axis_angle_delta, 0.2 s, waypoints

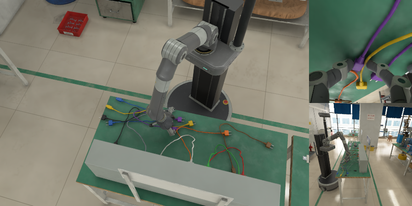R 489 97 805, -28 24 -93, -65 -76 0, 26, tips 0 -27 176, 30 125 157, 0 23 178, -30 124 156. Base. Camera 1091 554 2471, -35 -35 -87, -64 77 -5

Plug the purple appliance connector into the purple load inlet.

position: -0.1 -0.1 -0.2; rotation: -0.74 0.64 -0.23 0.4; gripper: 2.1; thumb: 0.0 -0.1 0.0; index: 0.0 -0.1 0.0; middle: 0.0 -0.6 0.0
base: 0.0 0.0 0.0
